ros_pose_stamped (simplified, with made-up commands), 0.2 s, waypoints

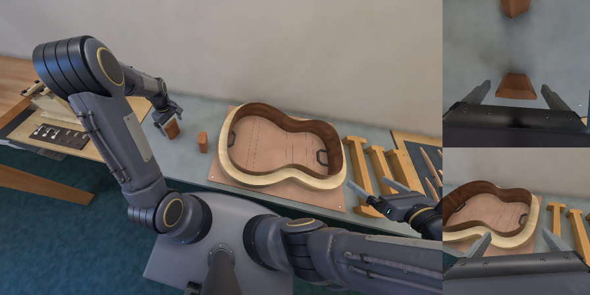R 289 -415 1051, 77 28 -58, 34 -94 0, 110. L 438 362 935, 0 0 -100, -95 32 -1, 110. Base. Head 13 60. Camera 37 15 1534, 49 12 -87, 23 -97 0
right_pose: {position: {x: 0.2890, y: -0.4148, z: 1.0509}, orientation: {x: -0.874, y: -0.153, z: -0.453, w: 0.081}}
right_gripper: {position: 0.1100}
left_pose: {position: {x: 0.4379, y: 0.3620, z: 0.9351}, orientation: {x: -0.583, y: 0.813, z: -0.003, w: 0.001}}
left_gripper: {position: 0.1100}
base: {forward: 0.0000, left: 0.0000, turn_left: 0.000}
head: {pan: 0.233, tilt: 1.047}

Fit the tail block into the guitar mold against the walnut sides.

left_pose: {position: {x: 0.4380, y: 0.3617, z: 0.9354}, orientation: {x: -0.583, y: 0.813, z: -0.003, w: 0.001}}
left_gripper: {position: 0.0700}
base: {forward: 0.0000, left: 0.0001, turn_left: 0.000}
